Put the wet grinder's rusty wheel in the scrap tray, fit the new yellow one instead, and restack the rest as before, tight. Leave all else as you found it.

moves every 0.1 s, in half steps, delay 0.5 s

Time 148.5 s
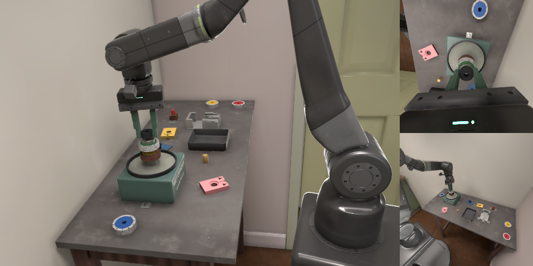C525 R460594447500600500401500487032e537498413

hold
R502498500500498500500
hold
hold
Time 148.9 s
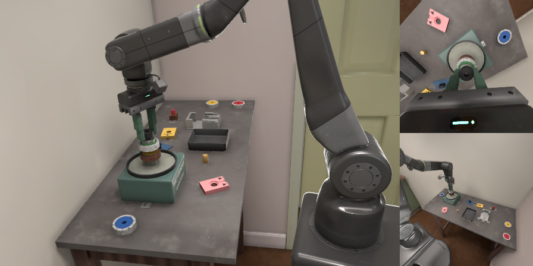C525 R460594447500600500441500419032e537498413

R502498500500500500510
hold
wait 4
R502498498500516500500
R502498498500558500500
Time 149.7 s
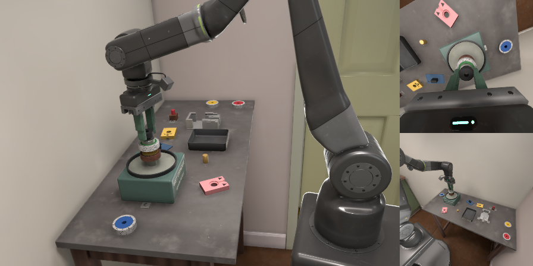C525 R460594447500600500453500412032e537498413

R502498500500596500500
R502500500500610500500
R502500500500612500500
R502498500500612500500
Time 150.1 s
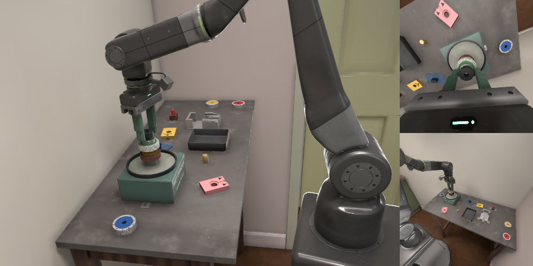C525 R460594447500600500453500412042e537498413

R502498500500612500500
R504498500500612500500
R504500500500612500500
R502498500500612500500
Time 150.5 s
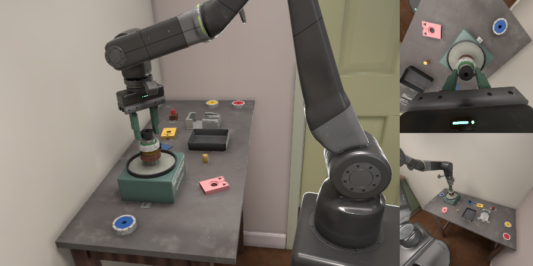C525 R460594447500600500412500452042e537498413

R502498500500612500500
R502498498500614500500
R502500498500614500500
R502500500500612500500
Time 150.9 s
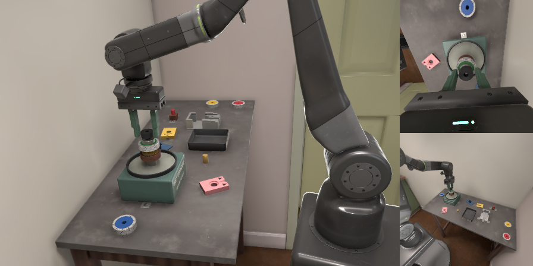C525 R460594447500600500405500532042e537498413

R502498500500612500500
R502498500500612500500
R502498500500612500500
R502500500500612500500
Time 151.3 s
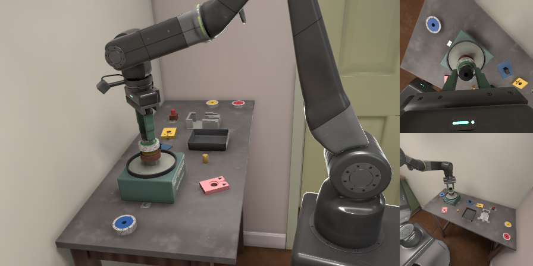C525 R460594447500600500459500591042e537498413

R502500500500612502500
R502498500500612502500
R504498500500612500500
R504498498500612500500
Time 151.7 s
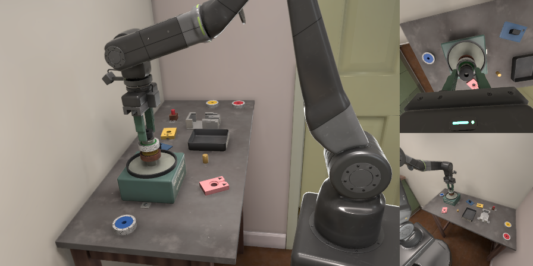C525 R460594447500600500539500592042e537498413

R502498498500612500500
R502498500500612500500
R502500500500612500500
R502500500500612502500
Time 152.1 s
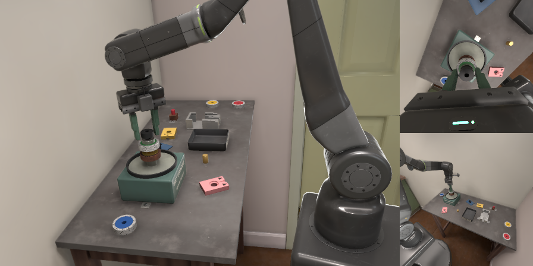C525 R459594447500600500590500543042e537498413

R502498500500612502500
R502498500500612500500
R502498500500596500500
R502498500500554500500
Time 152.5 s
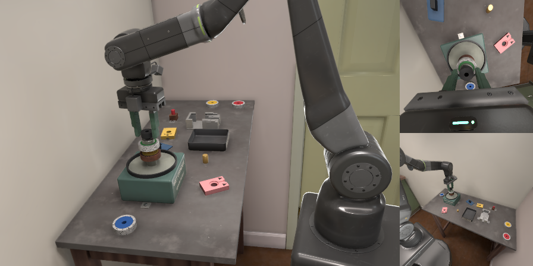C525 R460594447500600500589500454042e537498413

hold
hold
R502500498500500500480
hold
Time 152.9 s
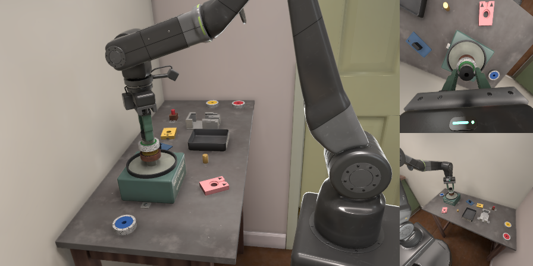C525 R460594447500600500537500407042e537498413

hold
hold
hold
hold
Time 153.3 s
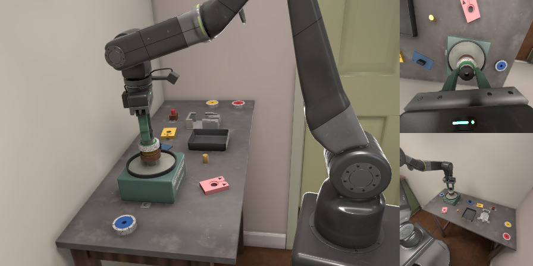C525 R460594447500600500503500400042e537498413

R502498500500496502490
R502498500500462502490
R502498500500420500500
R502498500500394500500
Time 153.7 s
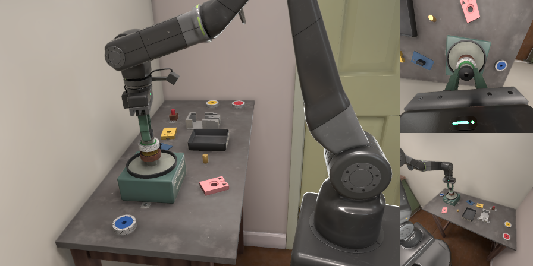C525 R459594447500600500503500400032e537498413

R502498500500388500500
R502498500500388500500
R502498502500388500500
R502498502500388500500
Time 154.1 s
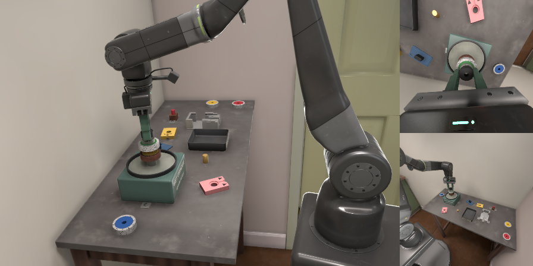C525 R460594447500600500522500402032e537498413

R502498502500388500500
R502498502500388500500
R502498502500388500500
R500498502500388500500
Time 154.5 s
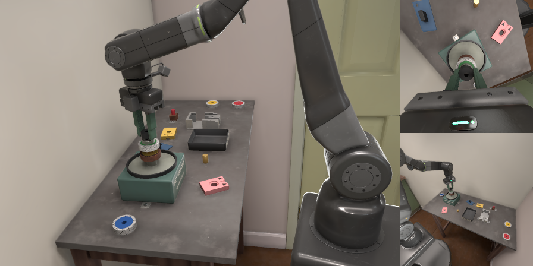C525 R460594447500600500586500449032e537498413

R500498502500386500500
R500498502500386500500
R500498502500388500500
R500498500500388500500
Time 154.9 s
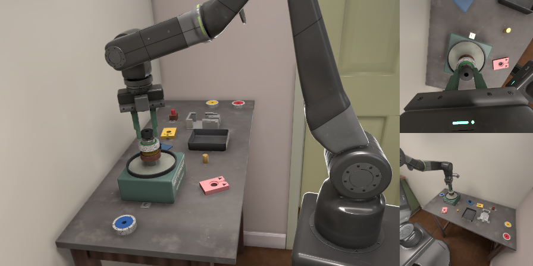C525 R460594447500600500596500528032e537498413

R500498500500388500500
R500498500500388500500
R500498500500388500500
R500498500500386500500
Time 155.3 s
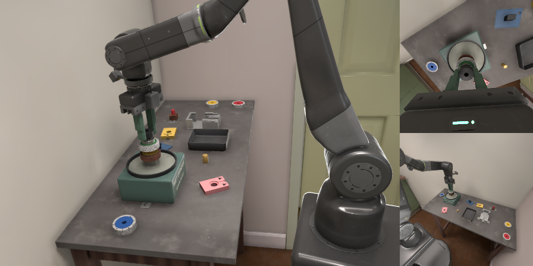C525 R460594447500600500544500590032e537498413

R500498500500386500500
R500498500500388500500
R500498500500388500500
R500498500500388500500
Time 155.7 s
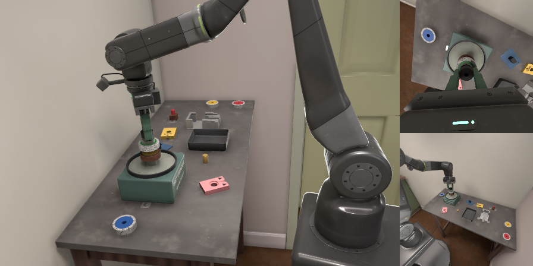C525 R460594447500600500465500594032e537498413

R500498498500388500500
R502498498500388500500
R502498498500386500500
R502498498500386500500
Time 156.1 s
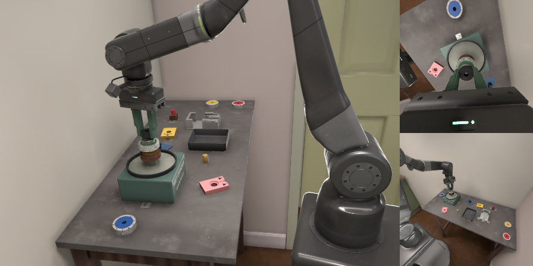C525 R460594447500600500407500537032e537498413

R502498498500390500500
R502498500500426500500
R502498500500468500500
hold
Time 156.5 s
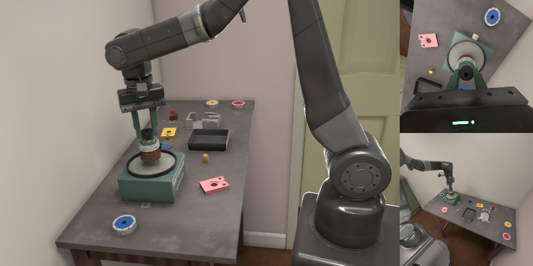C525 R460594447500600500406500467032e537498413

hold
R502498500500500500510
hold
hold
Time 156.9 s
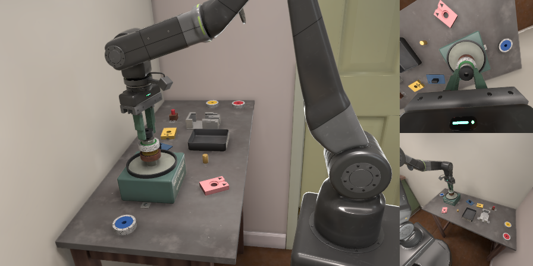C525 R460594447500600500451500413032e537498413

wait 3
R502498498500504500500
R502498498500538500500
R504500500500580502500
R504500500500606502500
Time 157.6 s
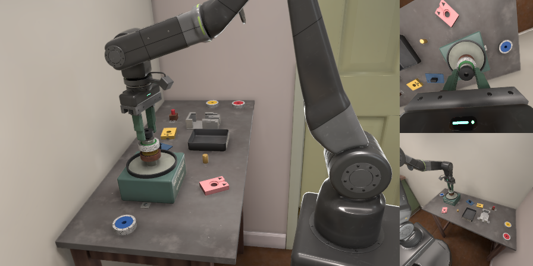C525 R459594447500600500454500411042e537498413

R502498500500612500500
R502498500500612500500
R502498500500612500500
R502498500500612500500
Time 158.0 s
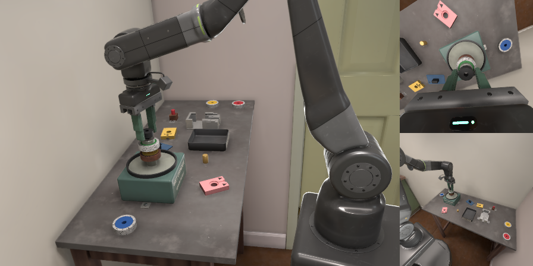C525 R459594447500600500451500413042e537498413

R502498498500612500500
R502500498500612500500
R504498500500612500500
R502498500498612500500
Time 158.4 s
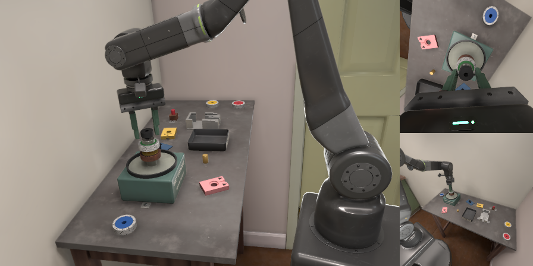C525 R459594447499600500402500481042e537498413

R502498500498612500500
R502500500500612500500
R502500500500612500500
R502498498500612500500
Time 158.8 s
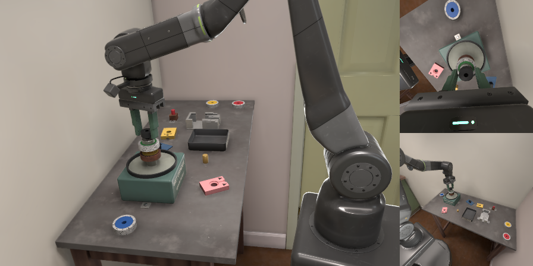C525 R460594447500600500419500559042e537498413

R504498500500612500500
R504498500500612500500
R502498500500614500500
R502498500500614500500
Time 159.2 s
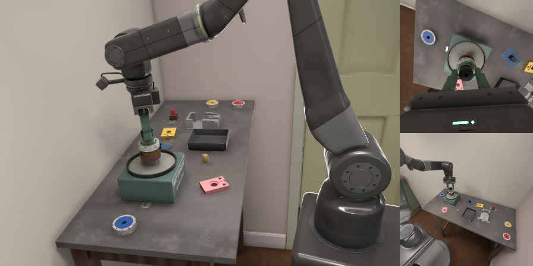C525 R460594447500600500488500599042e537498413

R502500498500612500500
R502500500500612500500
R502498500500612500500
R502498500500612502500
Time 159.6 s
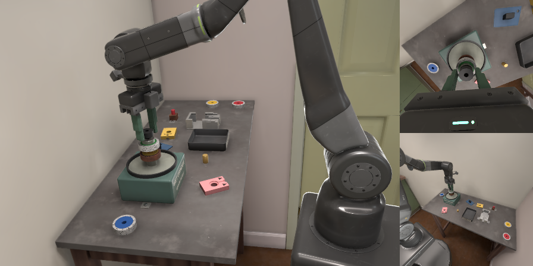C525 R460594447500600500556500583042e537498413

R502498498500612502500
R502498498500612500500
R502498500500612500500
R502500500500612500500
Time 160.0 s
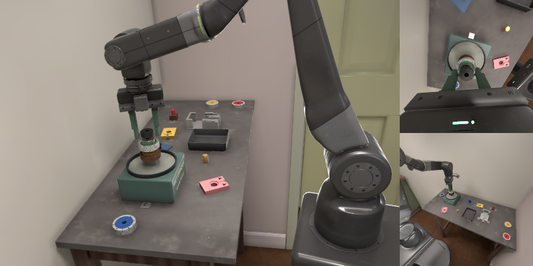C525 R460594447500600500600500504042e537498413

R504500500500610500500
R502498500500576500500
R502498500
R502498500500506500500
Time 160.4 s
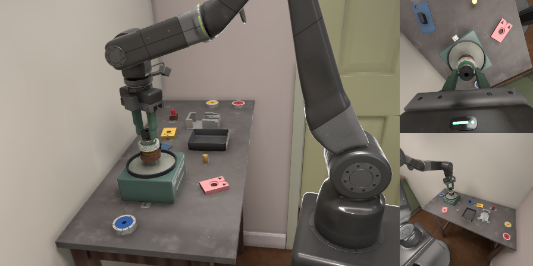C525 R460594447500600500571500430042e537498413

hold
hold
R502500500500500502480
hold
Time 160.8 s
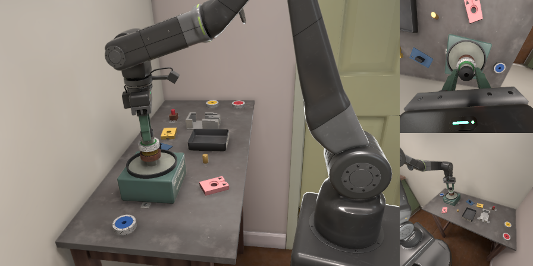C525 R460594447500600500507500400042e537498413

hold
hold
R502498500
hold
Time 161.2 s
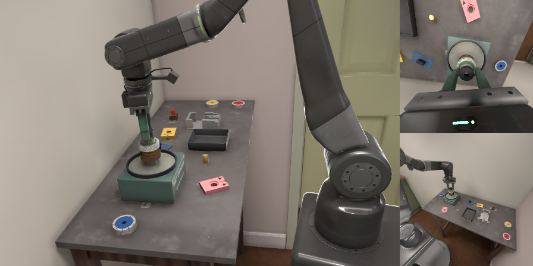C525 R459594447500600500504500400042e537498413

R502498500500496500490
R502498500500462500500
R502498500500420500500
R502498500500394500500
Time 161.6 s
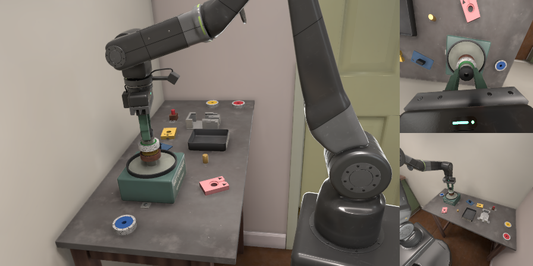C525 R460594447499600500504500400032e537498413

R502498500500388500500
R502498500500388500500
R502498500500388500500
R502498500500388500500
R502498500500388500500
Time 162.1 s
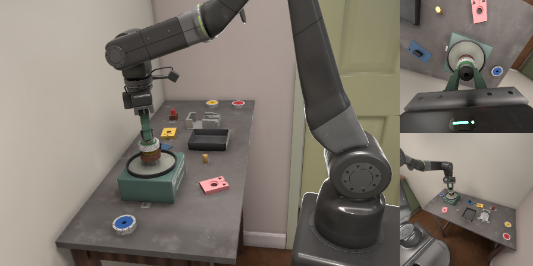C525 R460594447499600499523500403032e537498413

R502498502500388502500
R502498502500388502500
R502498502500388500500
R500498500500386502500
